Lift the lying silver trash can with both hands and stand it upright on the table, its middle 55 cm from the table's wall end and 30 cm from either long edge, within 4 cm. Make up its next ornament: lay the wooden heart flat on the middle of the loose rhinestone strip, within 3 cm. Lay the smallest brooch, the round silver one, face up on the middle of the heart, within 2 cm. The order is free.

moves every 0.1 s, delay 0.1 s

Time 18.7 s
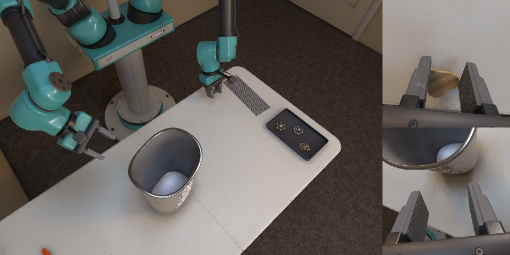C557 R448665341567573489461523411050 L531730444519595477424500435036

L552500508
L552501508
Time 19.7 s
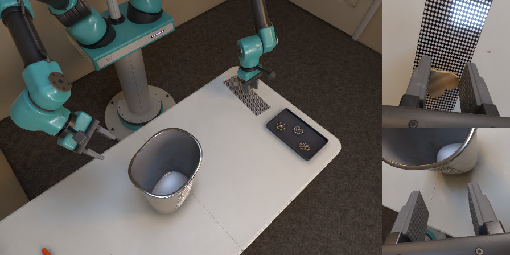C557 R448666341567573489461523411050 L569731449519595477424500435036

L500502500
L500509500
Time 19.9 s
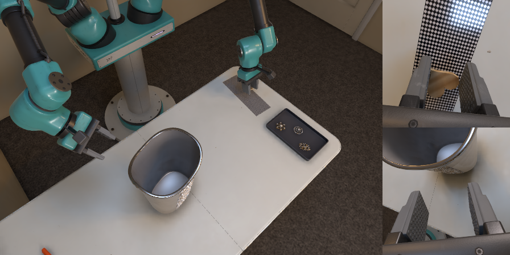C557 R448666341567573489461523411050 L569731449519595477424500435036

L500516500
L500518500
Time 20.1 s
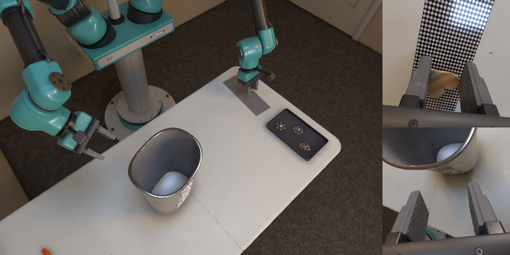C557 R448666341567573489461523411050 L569733449519595477424500435036

L500516500
L500512500
